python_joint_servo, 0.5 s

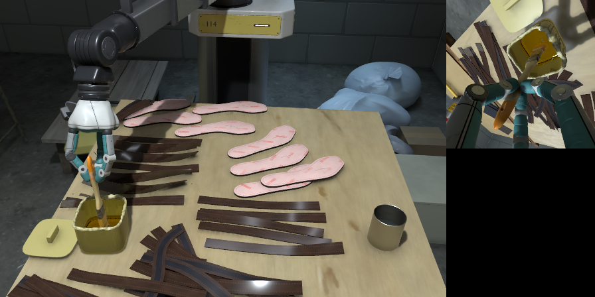R joints 15 151 147 7 -65 -137, 870 -190 171, 43 0 -90, -46 86 -22, 6, tips 0 -12 146, 8 4 144, -11 7 146. Torso joints 494. Camera 1518 137 704, -82 -9 -57, -10 99 0
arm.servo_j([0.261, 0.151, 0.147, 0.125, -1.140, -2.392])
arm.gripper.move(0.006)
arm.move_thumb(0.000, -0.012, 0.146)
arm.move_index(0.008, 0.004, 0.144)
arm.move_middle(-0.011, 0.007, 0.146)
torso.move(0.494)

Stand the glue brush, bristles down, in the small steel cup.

arm.servo_j([0.261, 0.152, 0.148, 0.122, -1.147, -2.390])
arm.gripper.move(0.000)
arm.move_thumb(0.000, -0.009, 0.145)
arm.move_index(0.008, 0.004, 0.145)
arm.move_middle(-0.009, 0.002, 0.144)
torso.move(0.552)
